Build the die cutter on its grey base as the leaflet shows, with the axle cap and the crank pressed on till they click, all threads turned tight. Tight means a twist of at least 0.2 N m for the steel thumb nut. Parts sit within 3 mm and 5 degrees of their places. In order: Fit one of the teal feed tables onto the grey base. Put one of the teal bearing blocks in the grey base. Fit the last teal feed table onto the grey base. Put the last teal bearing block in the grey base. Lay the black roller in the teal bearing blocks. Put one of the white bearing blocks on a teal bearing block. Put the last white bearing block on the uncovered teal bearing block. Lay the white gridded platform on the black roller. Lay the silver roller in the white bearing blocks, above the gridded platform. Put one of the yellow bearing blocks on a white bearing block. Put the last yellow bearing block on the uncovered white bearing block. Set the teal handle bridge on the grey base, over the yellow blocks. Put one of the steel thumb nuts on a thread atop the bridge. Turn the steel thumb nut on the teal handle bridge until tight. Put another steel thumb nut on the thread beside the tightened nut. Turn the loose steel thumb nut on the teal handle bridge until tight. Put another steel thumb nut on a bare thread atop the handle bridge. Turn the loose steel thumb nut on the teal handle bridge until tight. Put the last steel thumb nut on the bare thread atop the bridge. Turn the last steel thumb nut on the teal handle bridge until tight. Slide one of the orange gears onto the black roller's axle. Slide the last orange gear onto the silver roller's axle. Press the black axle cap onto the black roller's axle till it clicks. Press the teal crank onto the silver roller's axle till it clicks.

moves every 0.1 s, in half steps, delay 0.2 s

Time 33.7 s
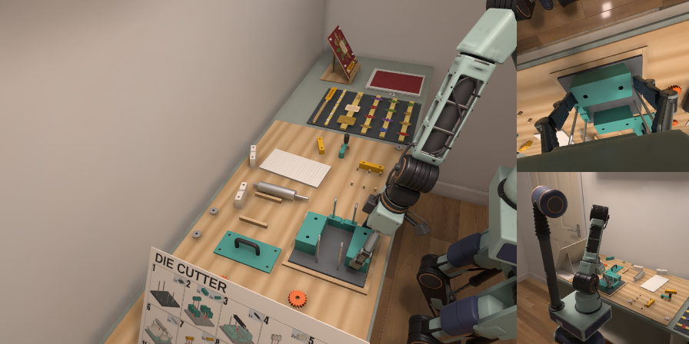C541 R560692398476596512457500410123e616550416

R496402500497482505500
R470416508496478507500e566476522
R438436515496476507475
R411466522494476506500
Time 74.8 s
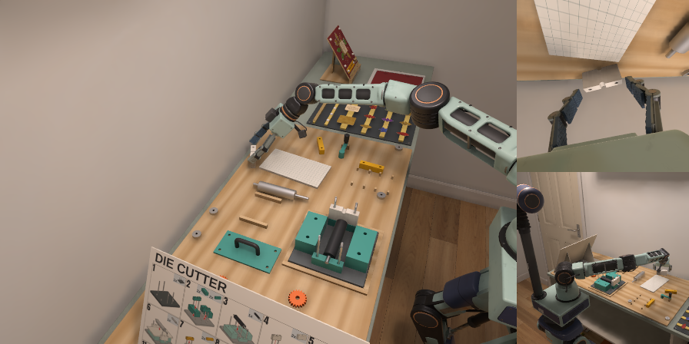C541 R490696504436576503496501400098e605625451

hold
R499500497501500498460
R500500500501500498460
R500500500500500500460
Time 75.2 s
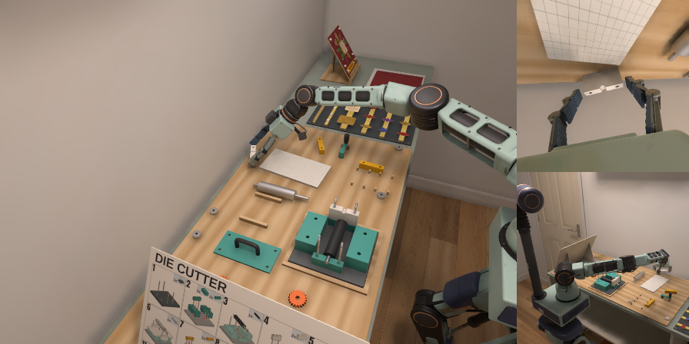C541 R490696504436577504496502400096e605625451

R500500500500500500460
R500500500500500500490
R500500500500500500490
R500500500500500500490
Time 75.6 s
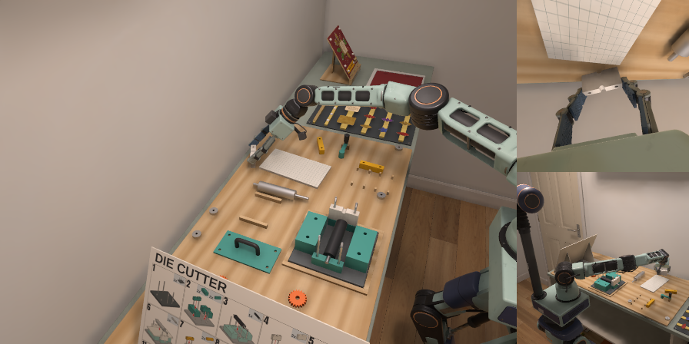C541 R490696504436577504496502400079e605625451

hold
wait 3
R508478482499492497500
R516458461500484496500
R529452436502478492500
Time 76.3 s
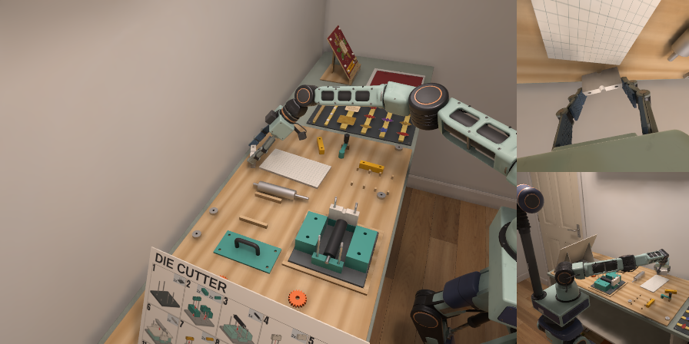C541 R491695503437577502498501400079e606624451

R537462413502474492500e555444516
R542468402501472491500
R542470402500472493500
R542472402500470493500
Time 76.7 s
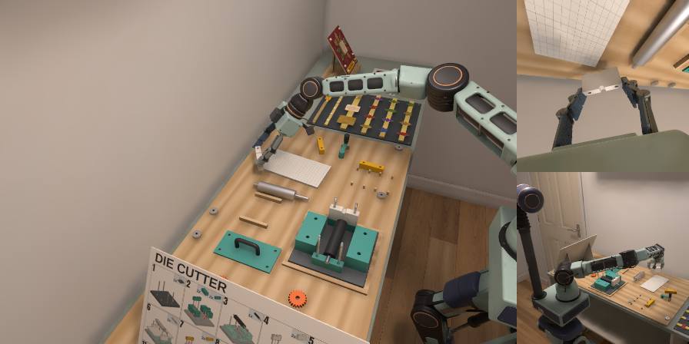C541 R498686486441581494516504401079e617610454

R542472402499470495500
R542472402499470495500
R543472400499470495500e535476500
R540470401498470496500e532482500
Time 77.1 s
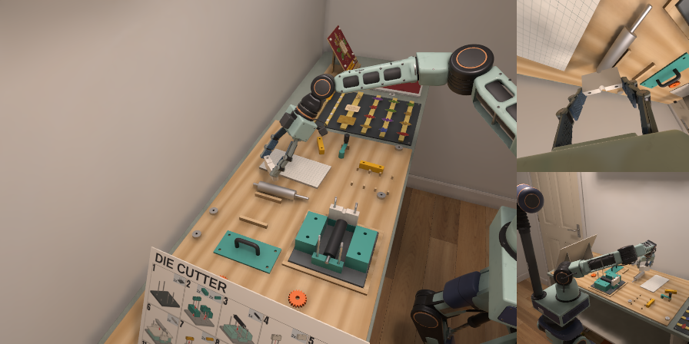C541 R507680464447583482536503407079e626600454

R540470401497468498500e529480498
R541470399496468500500e527482497
R542472402496470500500e524486498
R541470403496470500500e522490499
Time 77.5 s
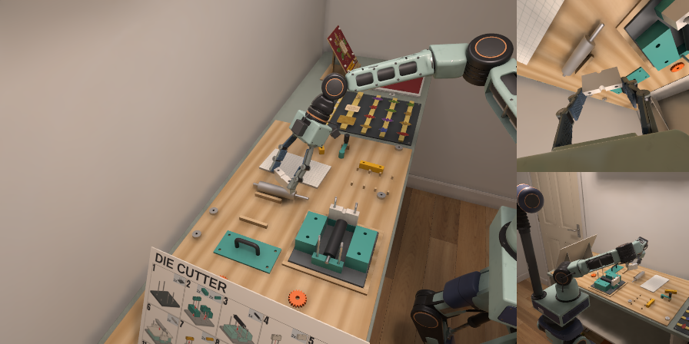C541 R516674443454584470556501417079e633595453

R542470402495470501500
R542470402494470503500
R542470402494470503500
R541470403494472503500
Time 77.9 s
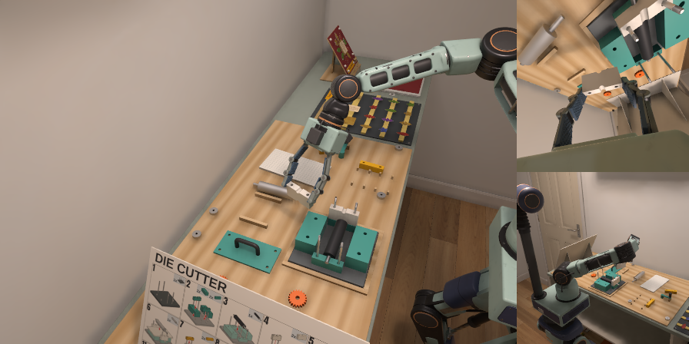C541 R525667421461582459573500432079e638592453

R539472402492472505500
R541472403492472505500e509512505
R538476411492474505500
R528494437494480503500
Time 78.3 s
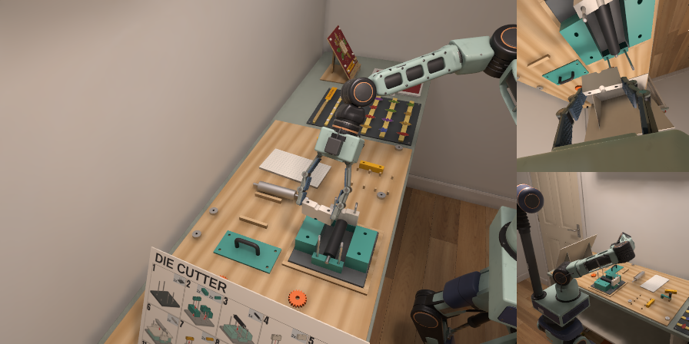C541 R534661400468579448586500448079e641592453

R514512464495488501500
R505520484
R502516497
hold
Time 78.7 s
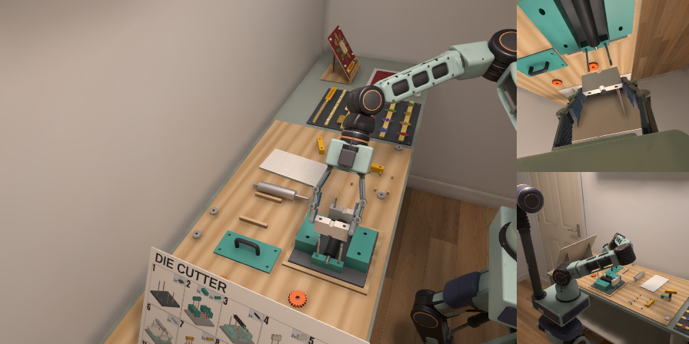C541 R537662390472577442590500457079e640595454

hold
hold
R500502500502498501500
R500506500
R500508500
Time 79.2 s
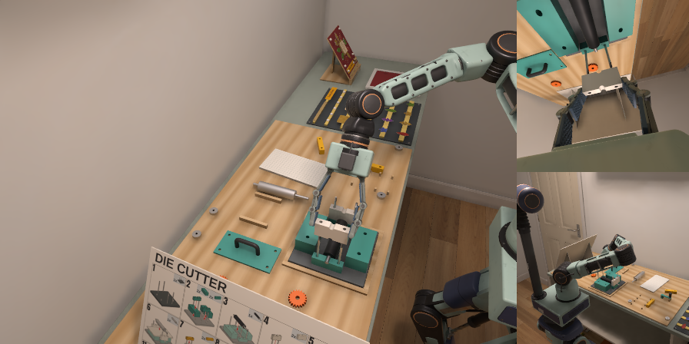C541 R538663390472577442590500457079e640595454

R499508502
R502510501
R500512500
R500516500
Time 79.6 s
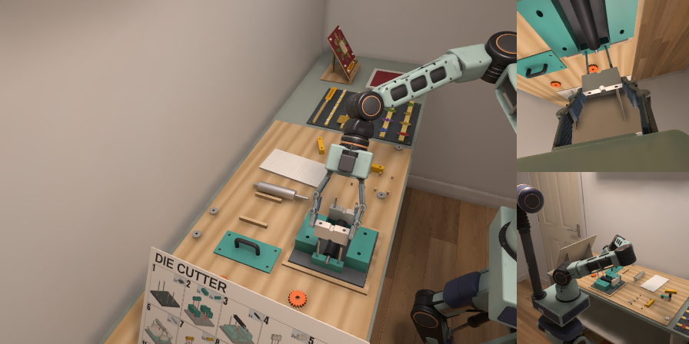C541 R538665390472577443591501458079e640596454

R502520501
R502518501
R499516502
R499510502
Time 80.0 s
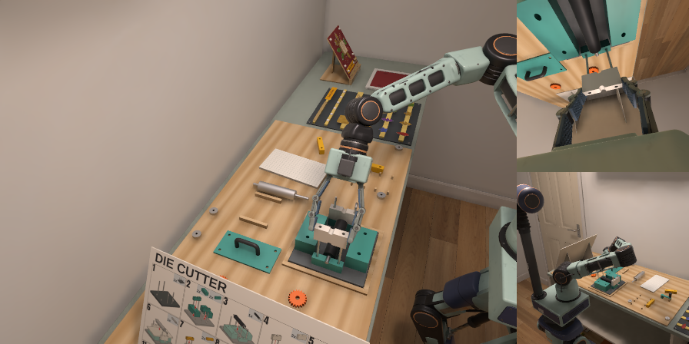C541 R538669390472577442591501458079e640598455

hold
hold
R501508505
R502506508
hold
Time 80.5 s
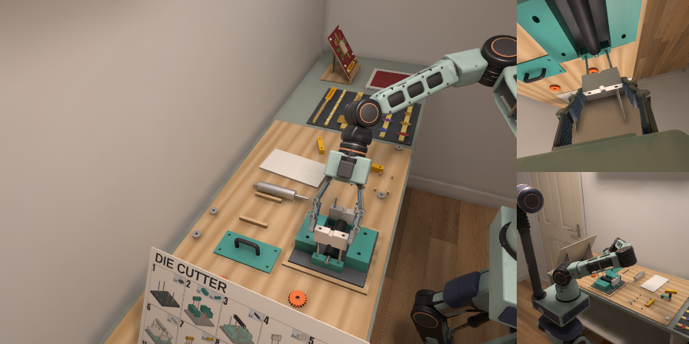C541 R538669390473577442591500458079e639598455

hold
R500504500
R496506495
hold
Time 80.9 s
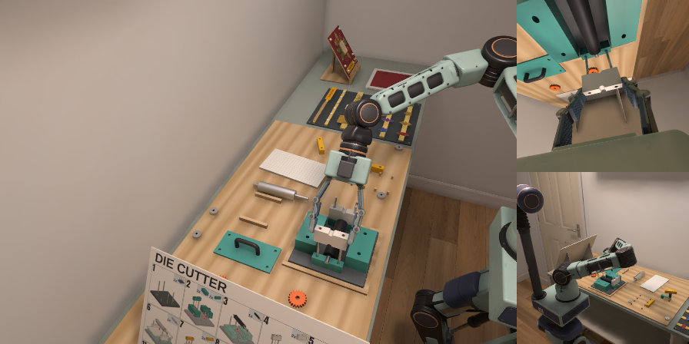C541 R538669390472576441591500457079e639598455

hold
R501498503
R501498505
hold
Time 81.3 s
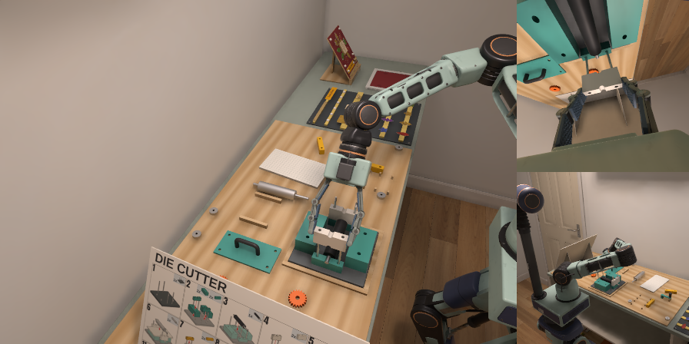C541 R537670390473577443591501458079e639597455

R501504503
hold
hold
hold
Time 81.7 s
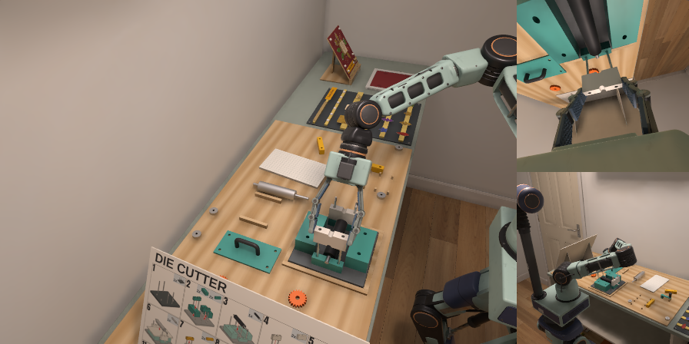C541 R538670390472577442591501458079e639598455

R499524502
R499548502
R499554502
R499544502
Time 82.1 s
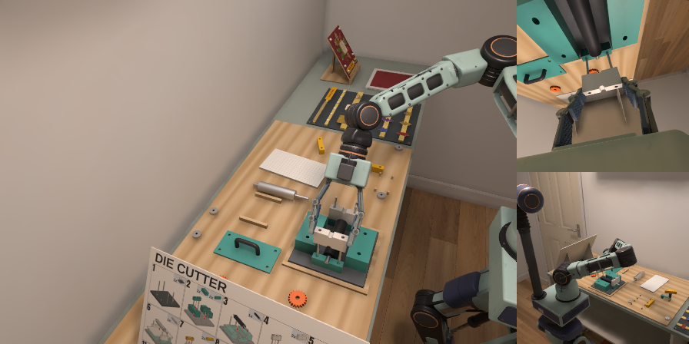C541 R538674390472577442591501458079e638600456

R499536502e494522506
R499528502e492522505
R499522502500500500500e498510503
R499516502
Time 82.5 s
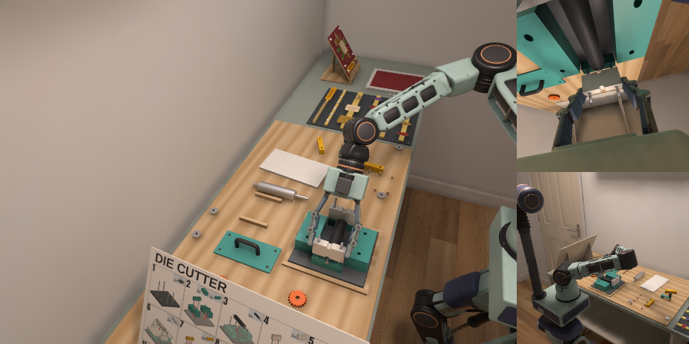C541 R538683390472577442591501458079e637605457

hold
hold
R499502502500500500514
hold
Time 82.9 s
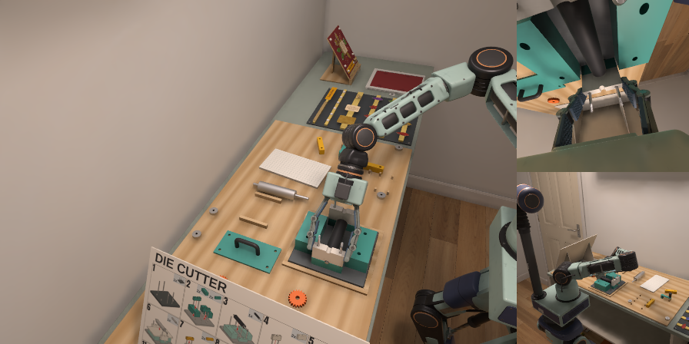C541 R538686390472577442591501458079e636606457

hold
hold
R500494500
R500470500501502498500
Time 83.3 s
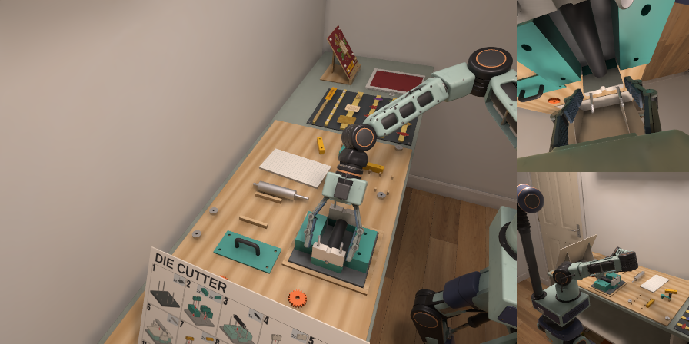C541 R537686390472577442591501458093e636606457

R500448504501506494500
R502444520504514486500
R502454540503522479500
R499472557503526476500
